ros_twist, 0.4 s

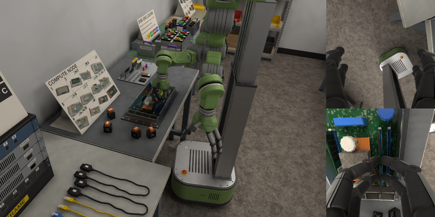R 338 165 65, 7 -2 -100, -98 21 -7, 0, tips 19 -8 146, 18 7 146, -18 7 146, -18 -8 146. L 115 607 179, 0 0 -100, 81 -58 0, 126, tips 18 74 147, 18 -74 147, -18 -74 147, -18 74 147. Base. Camera 197 1362 863, 8 -81 -58, -99 -13 4

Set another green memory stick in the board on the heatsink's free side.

right_twist: {linear: {x: 0.000, y: 0.001, z: -0.021}, angular: {x: 0.00, y: 0.00, z: 0.00}}
right_gripper: {position: 0.000}
right_thumb: {thumb_x: 0.000, thumb_y: 0.000, thumb_z: 0.000}
right_index: {index_x: 0.000, index_y: 0.000, index_z: 0.000}
right_middle: {middle_x: 0.000, middle_y: 0.000, middle_z: 0.000}
right_ring: {ring_x: 0.000, ring_y: 0.000, ring_z: 0.000}
left_twist: {linear: {x: 0.000, y: 0.000, z: 0.000}, angular: {x: 0.00, y: 0.00, z: 0.00}}
left_gripper: {position: 0.126}
left_thumb: {thumb_x: 0.000, thumb_y: 0.000, thumb_z: 0.000}
left_index: {index_x: 0.000, index_y: 0.000, index_z: 0.000}
left_middle: {middle_x: 0.000, middle_y: 0.000, middle_z: 0.000}
left_ring: {ring_x: 0.000, ring_y: 0.000, ring_z: 0.000}
cmd_vel: {linear: {x: 0.000, y: 0.000}, angular: {z: 0.000}}
